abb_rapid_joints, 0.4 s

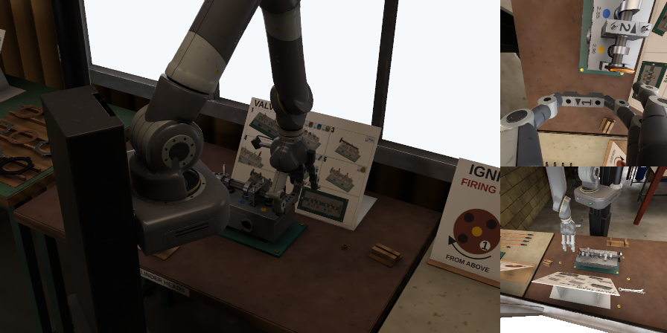R joints -1 27 17 135 -29 23 0, 413 106 189, 1 0 -100, 85 53 0, 70, tips 0 -49 176, 30 94 176, 0 45 178, -30 94 176. Torso joints 932. Base. Camera -316 -1042 1078, 41 76 -51, 88 -47 0
MoveAbsJ [-1.2,27.3,16.7,135.4,-29.1,22.6,0.2], vmax, fine, tool0;
g_MoveTo 70.3;
Set_thumb [0.0,-49.0,175.7];
Set_index [30.3,94.1,175.9];
Set_middle [0.0,44.6,178.1];
Set_ring [-30.3,94.0,176.0];
Set_torso [931.6];
Set_base [0.0,0.0,0.0];

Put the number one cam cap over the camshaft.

MoveAbsJ [2.3,27.3,27.4,131.7,-36.4,30.4,-20.5], vmax, fine, tool0;
g_MoveTo 55.3;
Set_thumb [0.0,-36.3,174.0];
Set_index [30.3,94.1,175.8];
Set_middle [0.0,24.9,174.3];
Set_ring [-30.3,94.0,175.9];
